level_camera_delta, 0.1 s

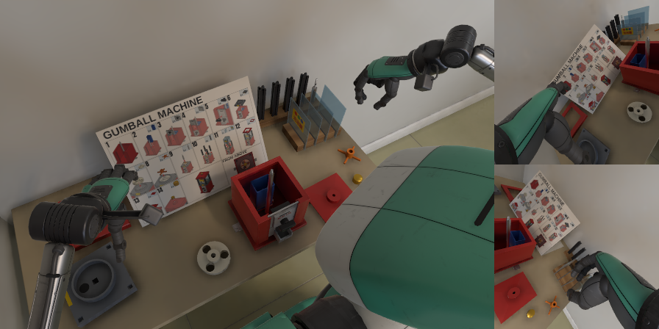R 300 608 592, -2 100 0, -82 -1 58, 23, tips 15 28 124, 24 66 126, 6 65 125, -10 40 66, -21 39 60. L -220 608 285, 0 100 -2, 8 -2 -100, 96, tips 15 36 106, 21 -130 107, 4 -130 108, -13 -130 104, -31 -125 83. Base. Camera 925, 1 83 56, 100 -1 0

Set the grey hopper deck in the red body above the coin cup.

R501499498500500500501t500500500m500499500r500500500l500500500 L501499498t500500500i500500499m500500500r500500500l500500500 B514499500
